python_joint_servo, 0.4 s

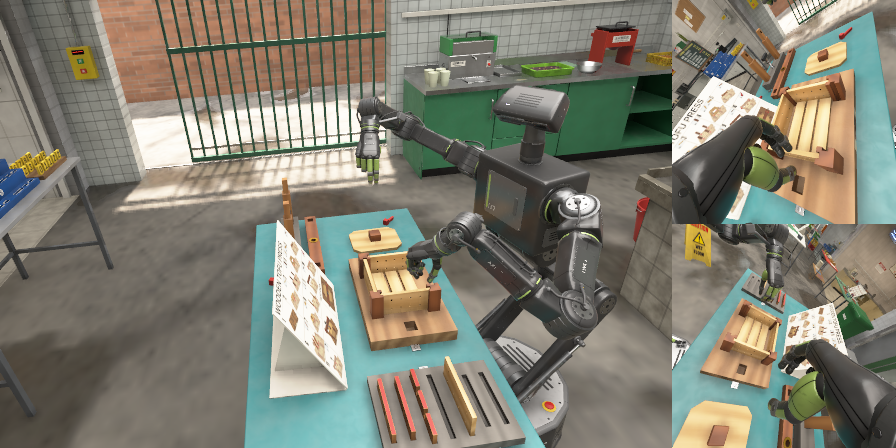R joints 121 71 -88 104 122 -82 -20, 402 -272 307, 0 0 -100, 50 87 0, 46, tips 15 16 124, 24 77 125, 6 77 125, -10 40 66, -21 39 59. L joints 65 42 -44 111 85 -85 -6, 444 111 172, 1 -2 -100, -40 92 -2, 20, tips 15 -29 125, 23 -64 125, 6 -64 126, -10 -40 66, -21 -39 59. Torso joints 343. Base. Camera 997 945 903, -30 -82 -49, -92 38 -6
right.servo_j([2.105, 1.232, -1.537, 1.810, 2.128, -1.439, -0.349])
right.gripper.move(0.046)
right.move_thumb(0.015, 0.016, 0.124)
right.move_index(0.024, 0.077, 0.125)
right.move_middle(0.006, 0.077, 0.125)
right.move_ring(-0.010, 0.040, 0.066)
right.move_little(-0.021, 0.039, 0.059)
left.servo_j([1.130, 0.730, -0.761, 1.943, 1.491, -1.477, -0.108])
left.gripper.move(0.020)
left.move_thumb(0.015, -0.029, 0.125)
left.move_index(0.023, -0.064, 0.125)
left.move_middle(0.006, -0.064, 0.126)
left.move_ring(-0.010, -0.040, 0.066)
left.move_little(-0.021, -0.039, 0.059)
torso.move(0.343)
base.move(0.000, 0.000, 0.000)

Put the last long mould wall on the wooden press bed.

right.servo_j([2.105, 1.230, -1.537, 1.809, 2.128, -1.439, -0.349])
right.move_ring(-0.010, 0.040, 0.067)
left.servo_j([1.015, 0.969, -0.675, 1.916, 1.428, -1.403, -0.045])
left.move_index(0.023, -0.065, 0.126)
left.move_little(-0.021, -0.039, 0.060)
